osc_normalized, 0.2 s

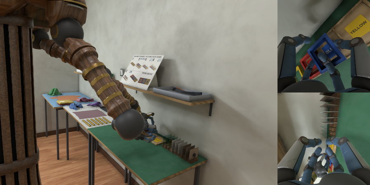R 646 -225 151, 92 -9 -37, -19 73 -65, 28, tips 0 -24 179, 24 0 179, 0 24 178, -24 0 179. L 843 36 44, 54 -2 -84, -8 -100 -3, 102, tips 0 59 179, 70 0 179, -1 -63 181, 13 0 156. Base. Camera -209 -1042 627, 65 74 -17, 76 -65 5

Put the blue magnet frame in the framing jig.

[0.000, 0.000, 0.000, 0.000, 0.000, 0.000, 0.71, 0.000, 0.000, 0.000, 0.000, 0.000, 0.000, 0.000, 0.000, 0.000, 0.000, 0.000, 0.000, -0.011, -0.080, -0.028, 0.014, 0.005, 0.006, 0.11, 0.000, 0.000, 0.000, 0.000, 0.000, 0.000, 0.000, 0.000, 0.000, 0.000, 0.000, 0.000, 0.000, 0.000, 0.000]
